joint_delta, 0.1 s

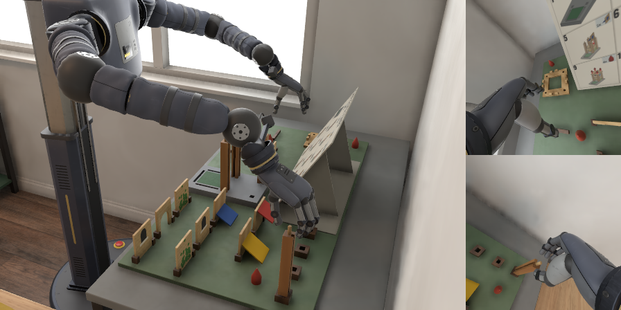R joints 100 63 -116 67 88 -41 22, 644 -526 218, 0 0 -100, 98 -21 0, 33, tips 15 23 124, 21 71 125, 4 71 125, -13 72 122, -28 74 109. L joints 63 47 -77 99 36 -72 73, 600 239 134, 0 -1 -100, -97 -26 0, 88, tips 15 5 125, 21 -97 127, 4 -99 125, -12 -100 122, -28 -100 105. Torso joints 763. Base. Camera 648 -1292 784, -14 87 -48, 99 17 2

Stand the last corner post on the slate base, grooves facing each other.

R476495501493496521506499t500500500i500500500m500500500l500500500 L500500500500500500500501t500500500i500496498m500499500r500499500l500499500 B500500500
